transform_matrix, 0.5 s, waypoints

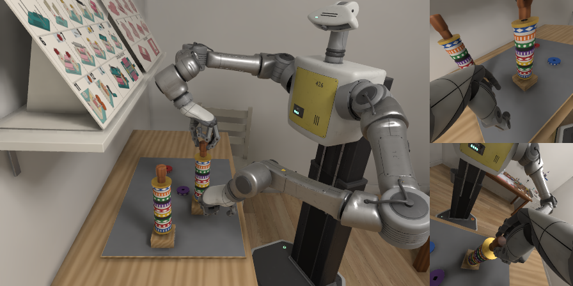R 549 4 1140, 0 0 -100, -80 60 0, 22, tips 15 31 134, 26 69 136, 7 70 135, -11 44 65. L 549 142 964, -24 -25 -94, -79 61 4, 38, tips 13 -13 128, 16 -89 130, 7 -47 80, -11 -44 71. Base. Camera 882 816 1569, -38 -82 -44, -92 40 5
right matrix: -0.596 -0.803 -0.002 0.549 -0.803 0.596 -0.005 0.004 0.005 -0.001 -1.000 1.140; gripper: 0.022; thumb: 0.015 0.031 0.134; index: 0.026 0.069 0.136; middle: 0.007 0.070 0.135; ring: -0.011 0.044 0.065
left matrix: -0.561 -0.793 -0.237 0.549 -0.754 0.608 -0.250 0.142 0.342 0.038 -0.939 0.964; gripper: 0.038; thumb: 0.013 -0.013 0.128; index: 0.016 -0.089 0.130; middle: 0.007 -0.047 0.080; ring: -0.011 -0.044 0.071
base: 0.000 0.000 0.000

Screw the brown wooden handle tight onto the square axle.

right matrix: -0.998 0.066 -0.003 0.551 0.066 0.998 -0.006 0.002 0.003 -0.006 -1.000 1.139; gripper: 0.007; thumb: 0.015 0.044 0.131; index: 0.025 0.064 0.134; middle: 0.006 0.064 0.133; ring: -0.011 0.045 0.061
left matrix: -0.561 -0.793 -0.237 0.549 -0.754 0.608 -0.248 0.141 0.341 0.040 -0.939 0.965; gripper: 0.039; thumb: 0.013 -0.013 0.129
